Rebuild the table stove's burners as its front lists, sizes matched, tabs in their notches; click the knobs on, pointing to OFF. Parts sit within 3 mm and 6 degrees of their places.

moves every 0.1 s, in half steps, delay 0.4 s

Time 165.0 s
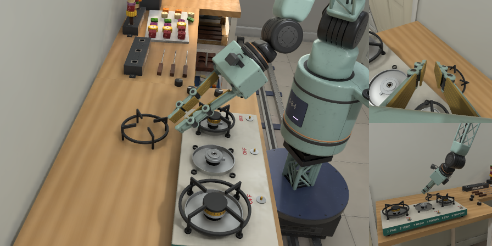C536 R506650461430566474449479583027e601489525

R450502618518488493500
R458500622516490493500
R468500625516490493500
R482502627518490491500
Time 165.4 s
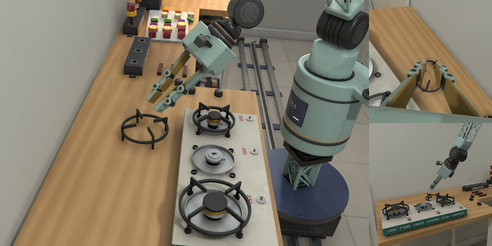C536 R491650484437573476439472574027e592486541

R498504628518490491500
R514504629519490489500
R528508631517490489500
R542510628515490489500
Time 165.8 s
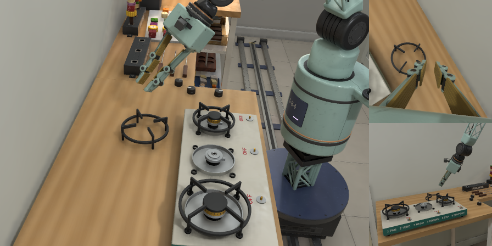C536 R482649509444580479430468564027e588483557

R554514631515492487500
R560516631513494487500
R566514627513494485500
R568510619513494485500
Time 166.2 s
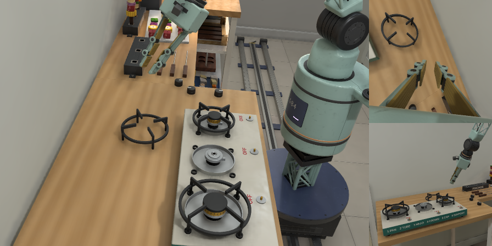C536 R484648535452586484422466553027e590480570

R569512613515494485500
R563522603515490481500
R558534593515484475500
R543558572518476469500
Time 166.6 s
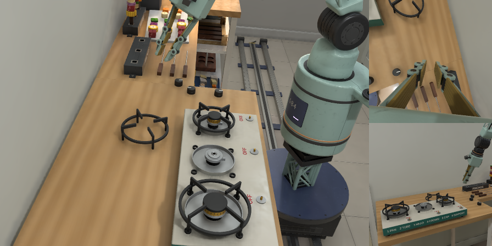C536 R495649560461591488416470545027e597476581

R530576547518468467500
R515578525516468469500
R508566508511472473500
R504546498509480480500
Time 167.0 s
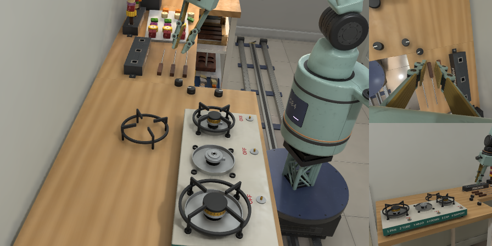C536 R509653582473596493409477535027e600475590

R500530498507488488500
R500514498
hold
R502500498500500500500
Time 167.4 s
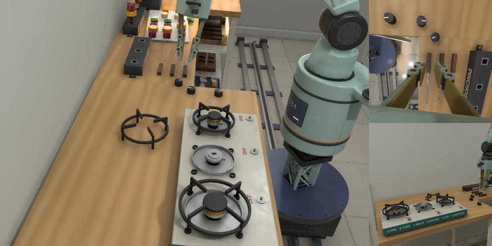C536 R513667590495600497401495512027e581483591

hold
hold
R500514500
R498528500
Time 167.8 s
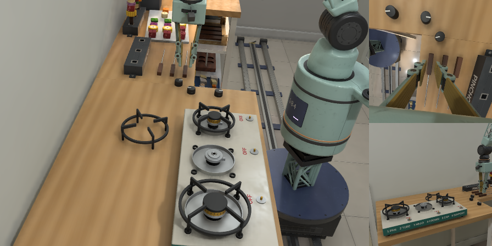C536 R513671589500600500400500507027e575486590

R498534500
R500530500
R500522500
R498516500
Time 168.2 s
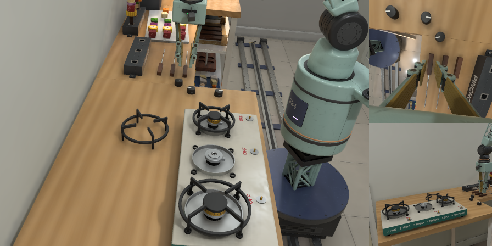C536 R513672589500600500400500507027e574487590

R500506500
hold
hold
R500500500500500500485
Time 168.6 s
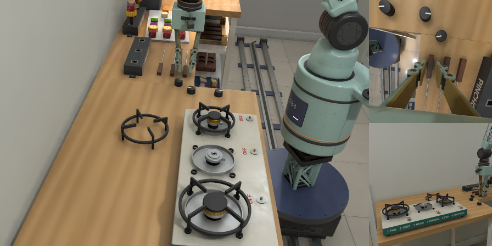C536 R513679589501600500400501507027e568490590

hold
hold
hold
hold
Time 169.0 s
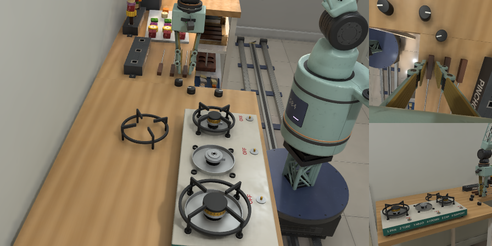C536 R513679589500600500400500507027e568490590

hold
R500500500500500500495
hold
hold
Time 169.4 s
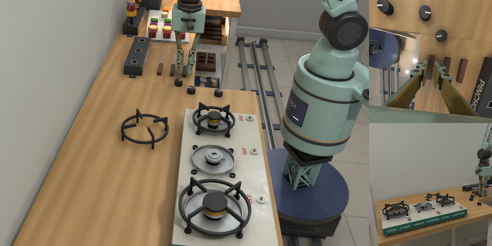C536 R513680589500600500400500507015e568490590

R500482500
R500464500500504500500
R502452498500518500500
R500452498500534500500
R504456494500554500500
R507462488498572500500
R509470482498580500500
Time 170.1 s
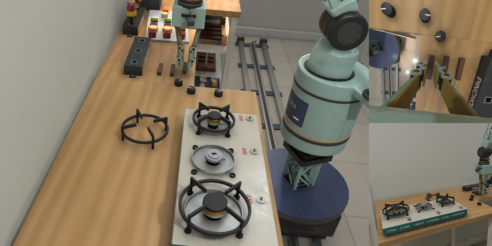C536 R513675589500600500400500509015e571488590

R511472479498580500500
R515478477498578500500
R517482475498576500500
R515486473498574500500
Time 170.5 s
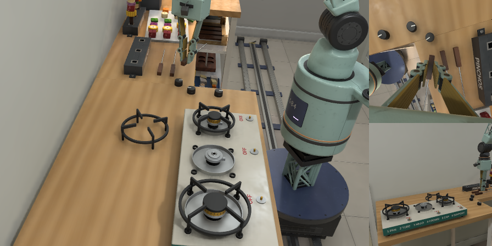C536 R514666587499600500414500551015e580483589

R515488471498574500500
R515494471498574500500
R518496469498572500500
R517498471500572500500
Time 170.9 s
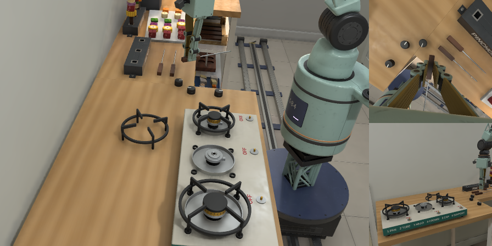C536 R517661582498600500456500590015e586480587

R517498471500572500500
R515498471498570500500
R517498471498568500500
R517500473498570500500
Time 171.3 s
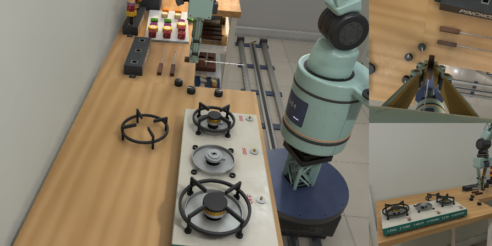C536 R521660576498600501509500600015e590479584

R517502473498570500500
R515502473500570500500
R515504471500570500500
R518504469500572500500
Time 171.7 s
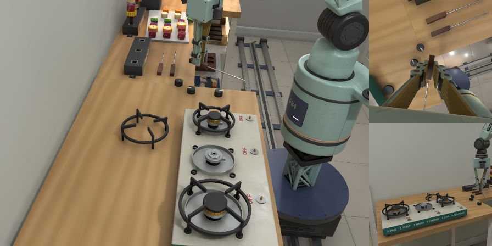C536 R524659570497600502557500582015e592478580

R517506471498572500500
R518508469498574500500
R515522473498564500500
R511544480500538498500
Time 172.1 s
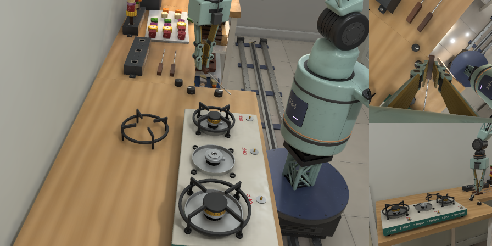C536 R528660564498600504591500542015e594478576

R504564492498516500500
R502570498498504500500
R502558500
R500540500
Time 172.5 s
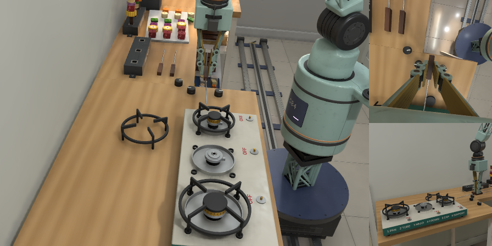C536 R531663558500600505600500495015e593479572

R500524500
R500510500
hold
hold
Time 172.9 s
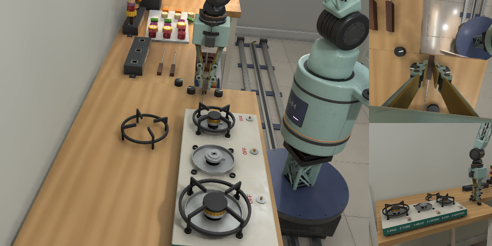C536 R532677557501600504600500491015e580485568

R499500484
R498500464
R495500442
R494500426
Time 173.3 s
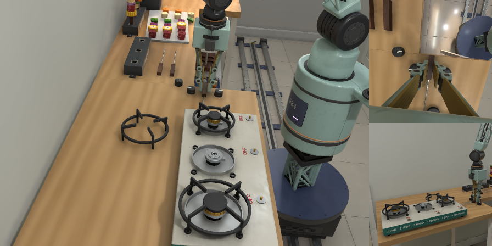C536 R532679557500600504600500491015e577487567

R492500416
R494500418
R493500430
R495502444496498500500
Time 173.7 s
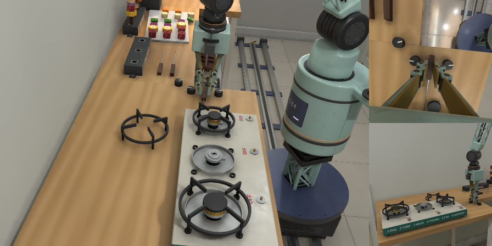C536 R531679548500600505600500491015e578487563

R492502466496492500500
R489500483496484500500
R486500493498478500500
R486500497498476500500
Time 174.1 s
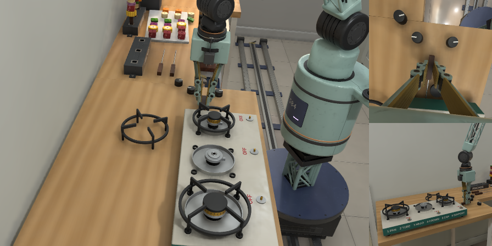C536 R529679532500600506600500491015e578489553

R484500499500474500500
R484498499500474500500
R482500497500474502500
R482500497500474502500
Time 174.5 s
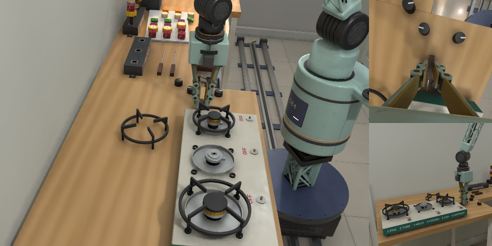C536 R527679528500600504600500504015e577491551

R484500495500472502500
R486500495500474500500
R488502495500474500500
R488502495500472500500
